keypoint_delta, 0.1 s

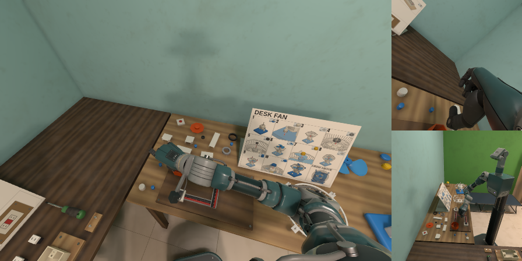R -131 542 315, -31 88 36, -77 -46 45, 29, tips 16 16 108, 16 76 108, 6 43 74, -10 40 66, -21 39 60. Base. Camera 726, 0 75 66, 100 0 0

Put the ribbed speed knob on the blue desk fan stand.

R476537508486503463502512475t500501500i500498499m500501500r500500499l501500500 B500500500
